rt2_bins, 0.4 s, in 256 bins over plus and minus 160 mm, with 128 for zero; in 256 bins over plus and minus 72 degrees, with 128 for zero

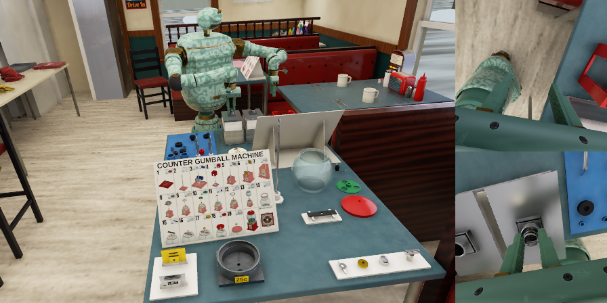R 474 -116 181, 0 1 -100, -49 -87 -1, 22. L 413 265 179, 0 0 -100, 87 -49 0, 56. Base. Camera 1827 -1095 778, -73 51 -46, 59 81 -4

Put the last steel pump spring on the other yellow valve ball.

0 128 128 128 128 128 128 170 128 128 128 128 128 128 126 128 128 128
